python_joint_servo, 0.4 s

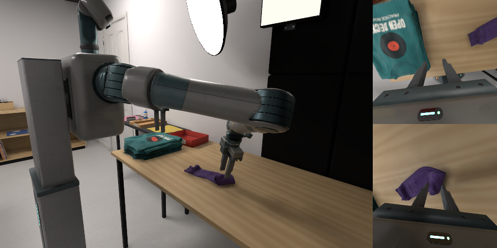R joints 76 63 -101 115 -102 54 -104, 529 -288 68, 13 29 -95, -37 -87 -32, 40. L joints 82 41 -86 128 85 -93 87, 465 160 198, 0 0 -100, 0 -100 0, 51. Torso joints 752. Base. Camera -214 -867 512, 64 74 -22, 76 -65 0
right.servo_j([1.331, 1.096, -1.762, 2.006, -1.777, 0.936, -1.812])
right.gripper.move(0.040)
left.servo_j([1.437, 0.715, -1.497, 2.243, 1.481, -1.620, 1.521])
left.gripper.move(0.051)
torso.move(0.752)
base.move(0.000, 0.000, 0.000)

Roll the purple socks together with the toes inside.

right.servo_j([1.263, 1.108, -1.796, 1.953, -1.803, 0.791, -1.846])
left.servo_j([1.437, 0.714, -1.497, 2.242, 1.481, -1.621, 1.521])
